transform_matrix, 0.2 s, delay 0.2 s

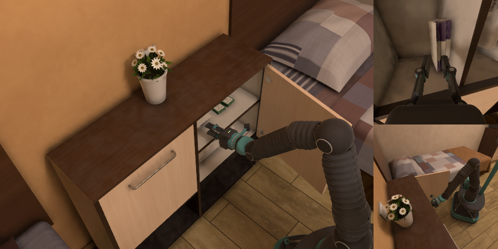R 510 -468 71, 69 -69 -24, -17 17 -97, 25. Camera 550 558 1263, 4 -66 -75, -100 1 -5
matrix: -0.708 -0.165 0.686 0.510 -0.706 0.168 -0.688 -0.468 -0.001 -0.972 -0.236 0.071; gripper: 0.025

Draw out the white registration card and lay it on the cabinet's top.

matrix: -0.716 -0.009 0.698 0.515 -0.698 0.017 -0.716 -0.516 -0.005 -1.000 -0.018 0.056
